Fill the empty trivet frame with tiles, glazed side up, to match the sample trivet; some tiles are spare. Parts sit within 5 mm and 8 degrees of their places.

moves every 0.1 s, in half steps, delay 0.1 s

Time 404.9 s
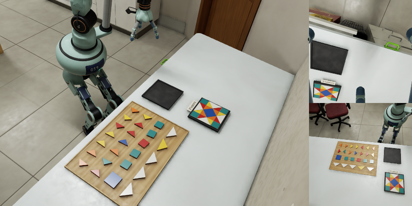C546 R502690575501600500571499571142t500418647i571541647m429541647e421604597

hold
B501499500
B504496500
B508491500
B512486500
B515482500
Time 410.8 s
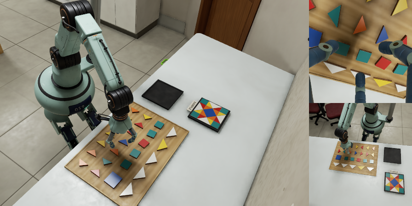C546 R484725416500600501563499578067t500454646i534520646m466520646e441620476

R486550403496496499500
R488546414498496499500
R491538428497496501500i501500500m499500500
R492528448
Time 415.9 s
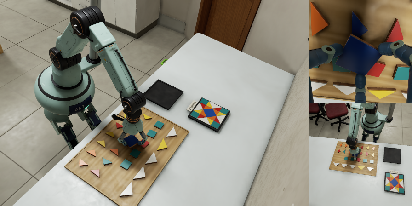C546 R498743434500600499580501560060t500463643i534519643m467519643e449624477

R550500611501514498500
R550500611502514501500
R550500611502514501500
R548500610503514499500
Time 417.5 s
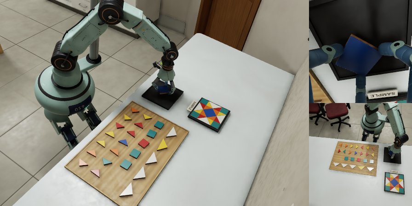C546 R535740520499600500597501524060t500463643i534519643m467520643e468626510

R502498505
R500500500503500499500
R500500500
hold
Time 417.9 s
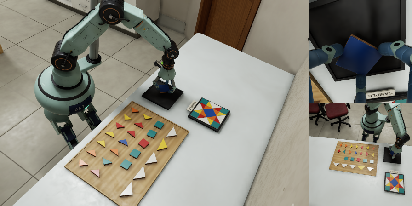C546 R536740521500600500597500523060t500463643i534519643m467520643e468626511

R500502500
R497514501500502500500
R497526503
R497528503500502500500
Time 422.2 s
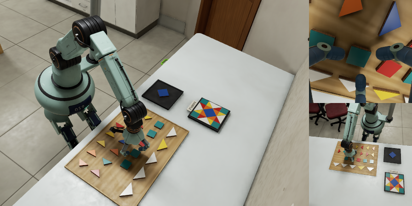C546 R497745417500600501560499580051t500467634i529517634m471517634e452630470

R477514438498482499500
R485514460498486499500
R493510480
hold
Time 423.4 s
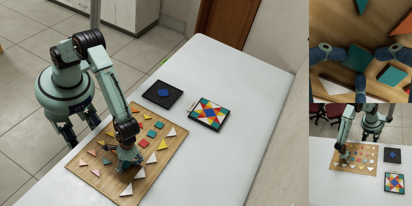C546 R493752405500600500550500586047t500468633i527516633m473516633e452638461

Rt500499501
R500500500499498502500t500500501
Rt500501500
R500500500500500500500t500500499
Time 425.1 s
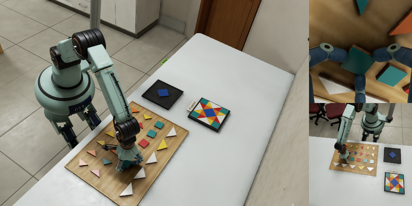C546 R493750405500600500550500587042t500471632i525514632m475514632e451637462

R512474558
R517480579500502500500
R521488602
R523496620
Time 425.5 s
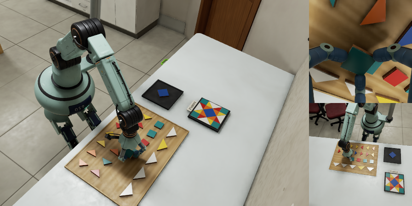C546 R495745417500600499551501586042t500471632i525514632m475514632e450630469

R523498626
R523500626502502501500
R523500624
R525500625
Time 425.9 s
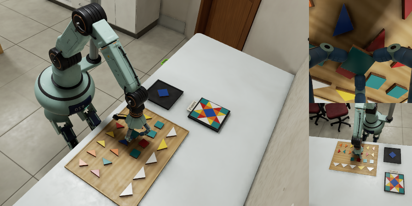C546 R500745444500600499551501586042t500471632i525514632m475514632e451622482

R525500625
R525500625502502501500
R525500625
R525500625
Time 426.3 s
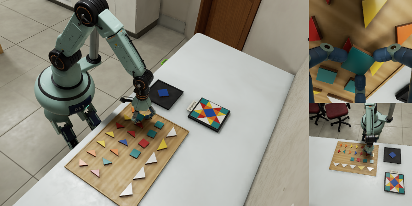C546 R505745471499600499552501585042t500471632i525514632m475514632e451619492

R525500627503502499500
R523500624
R521502613
R519504597
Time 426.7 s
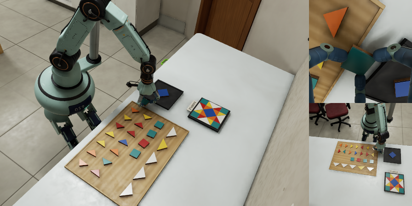C546 R510745498500600499553501585042t500471632i525514632m475514632e454617501

R516508577
R513512556
R508514535502502501500
R504512519
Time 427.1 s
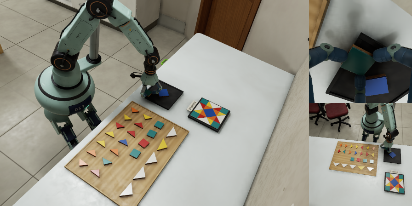C546 R514746515500600500553501585042t500471632i525514632m475514632e458619508

R502508507
R501502503501500498500
hold
hold
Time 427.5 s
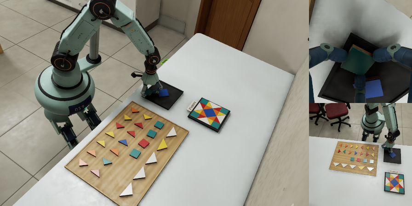C546 R514748518500600500554500584042t500471632i525514632m475514632e459620509

R503504497500498500500
R507510498
R506516500500498500500
R502516501
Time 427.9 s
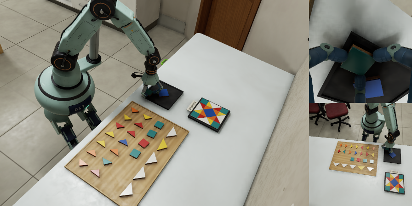C546 R515749518500600500553500585042t500471632i525514632m475514632e460620508

R496510499
R494504498
hold
Ri490497496m510497496
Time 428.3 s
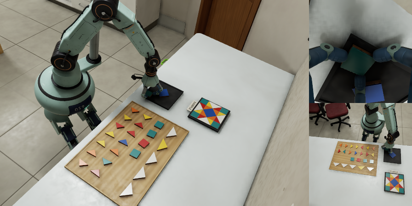C546 R515751518500600500553500585042t500471632i525514632m475514632e462621508

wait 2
Rt500502499i495498498m505498498
Rt500499500i500499500m500499500
Rt500497500i502501500m498501500
Rt500497501i503502501m497502501
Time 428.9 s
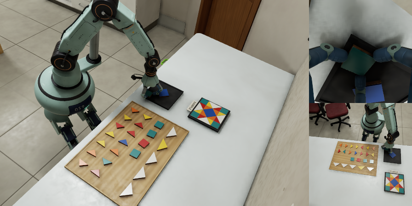C546 R514751518500600500553500585043t500470632i526514632m475514633e462621508

hold
hold
hold
hold
R500488500t500499501i501500501
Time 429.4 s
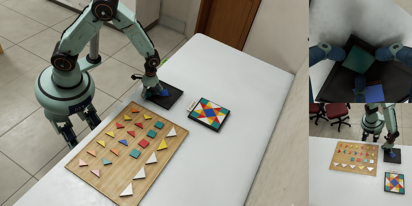C546 R514751518500600500553500585049t500468633i528516633m472516633e462621508

R499474497
R498468482
R496470460
R491478433500498500500i500501500
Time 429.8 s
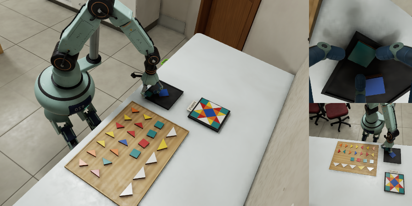C546 R514746515500600500553500585050t500467634i529516634m472516633e458619508

R488486408
R486494390499498502500
R485498381
R485500377500498500500
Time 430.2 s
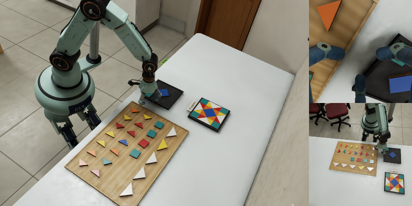C546 R511743494500600501551500586050t500467634i529517634m472516633e454617501

R484500374498498499500
R484502372497498501500
R484502374497498501500
R484500374
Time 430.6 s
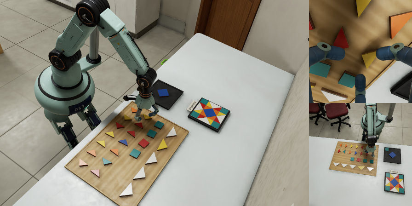C546 R508743467500600501550499587050t500467634i529517634m472516633e452619492

R484502374498498499500
R485508375
R485514377497498501500
R485516392497498501500
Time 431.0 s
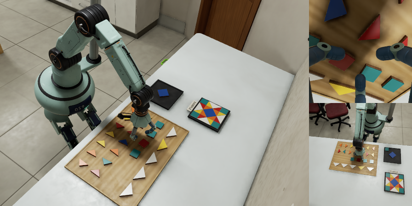C546 R504744439500600501549499587050t500467634i529517634m472516633e453624481

R488516408
R491516433498498499500
R495514456
R498508478
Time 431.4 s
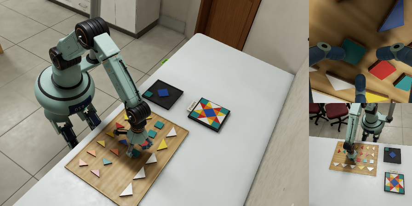C546 R502748421500600500548500588050t500467634i529517634m472516633e454632471

hold
hold
hold
R502512501t500501499i499500500
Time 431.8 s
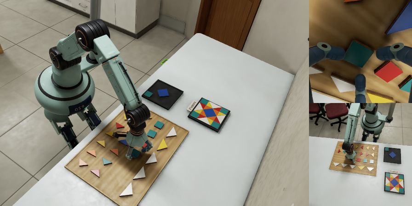C546 R502748420500600500547500588050t500467634i529517634m472516633e454633469

R502524501i499499499
R500526500m500500499
R500518500
R500508500
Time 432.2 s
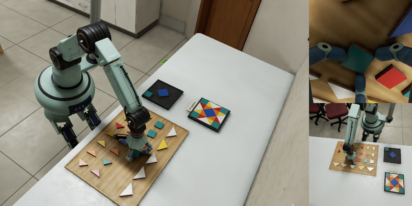C546 R502753420500600500547500588049t500468633i528516633m472516633e455635468

hold
hold
hold
Rt500504499i496498499m505498500
hold
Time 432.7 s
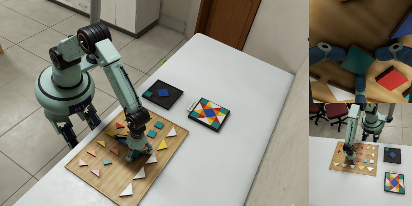C546 R502753420500600500548500588049t500468633i528516633m472516633e456635468

Rt500503500i496498500m504498500
Rt500499501i498499499m502499499
Rt500502499i494497497m505497497
Rt500505498i491495495m509495495
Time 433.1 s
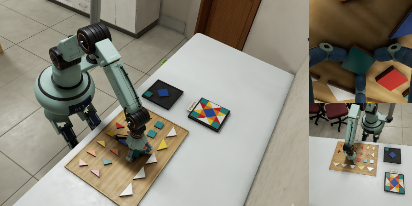C546 R502753420500600500548500588044t500469633i526515633m474515633e456635468

Rt500506497i491495495
hold
Rt500505498i491496496
hold
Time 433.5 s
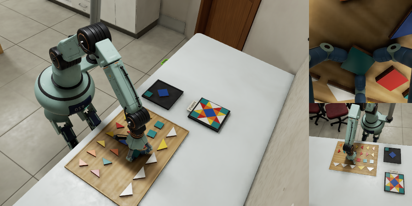C546 R502753420500600500548500588042t500471632i525514632m475514632e456635468

hold
R500488500
R501476503
R503470516
R507472533
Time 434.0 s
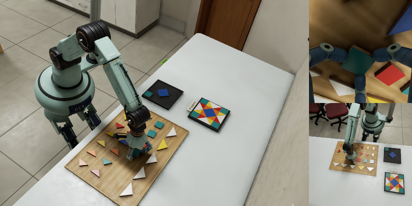C546 R502750420500600500548500588042t500471632i525514632m475514632e455634469

R513476556502502501500
R519482580
R524490601500502500500
R527496615
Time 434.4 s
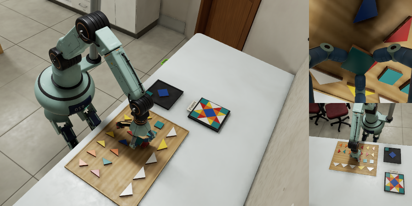C546 R505745434500600500548500587042t500471632i525514632m475514632e454628475

R529500622
R527500619502502501500
R529500620
R529500622
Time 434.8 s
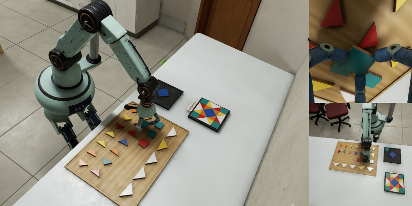C546 R511745461500600500550500587042t500471632i525514632m475514632e455623486

R528500624500502500500
R527500621
R529500620
R529500622
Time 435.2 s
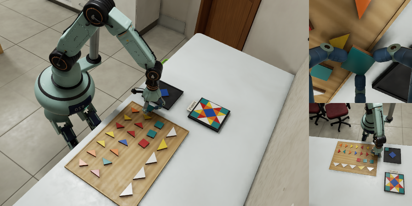C546 R517745487500600499551501586042t500471632i525514632m475514632e458621496

R529500622503502499500
R529500622
R529502620502502501500
R527502619502502501500
